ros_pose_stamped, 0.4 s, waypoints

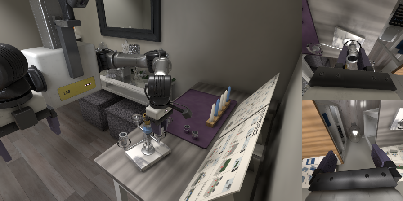R 500 -340 332, 0 0 -100, 0 100 0, 94. L 612 10 196, 0 0 -100, -1 -100 0, 29. Base. Camera 905 -400 593, -55 68 -48, 79 62 -2
right_pose: {position: {x: 0.4999, y: -0.3399, z: 0.3319}, orientation: {x: 0.000, y: -1.000, z: 0.000, w: 0.001}}
right_gripper: {position: 0.0940}
left_pose: {position: {x: 0.6123, y: 0.0101, z: 0.1961}, orientation: {x: 1.000, y: -0.005, z: -0.001, w: 0.001}}
left_gripper: {position: 0.0291}
base: {forward: 0.0000, left: 0.0000, turn_left: 0.000}

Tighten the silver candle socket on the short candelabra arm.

right_pose: {position: {x: 0.5000, y: -0.3399, z: 0.3319}, orientation: {x: 0.000, y: -1.000, z: 0.000, w: 0.001}}
left_pose: {position: {x: 0.6121, y: 0.0105, z: 0.1960}, orientation: {x: 0.911, y: -0.412, z: -0.001, w: 0.000}}
left_gripper: {position: 0.0001}
